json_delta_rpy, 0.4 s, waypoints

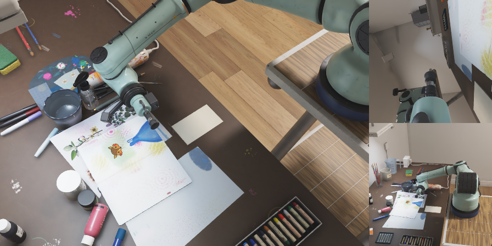R 632 -316 109, 9 100 4, 0 4 -100, 0. Camera 850 110 843, -32 -44 -84, -80 60 -1

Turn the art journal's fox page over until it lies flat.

{"arm": {"position": {"x": 0.9, "y": 33.6, "z": -20.0}, "rotation": {"roll": -29.5, "pitch": 2.5, "yaw": -0.6}, "grip": 1.00}}
